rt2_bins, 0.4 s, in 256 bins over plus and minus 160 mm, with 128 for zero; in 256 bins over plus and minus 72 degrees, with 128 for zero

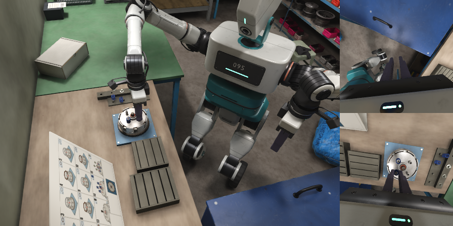R 482 -262 97, 0 0 -100, -67 -74 0, 17. L 400 249 206, 0 0 -100, 99 -17 0, 20. Base. Camera 989 171 855, -58 -33 -74, -54 84 5

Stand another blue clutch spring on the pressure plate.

0 128 128 126 128 128 128 192 128 128 128 128 128 128 215 128 128 128
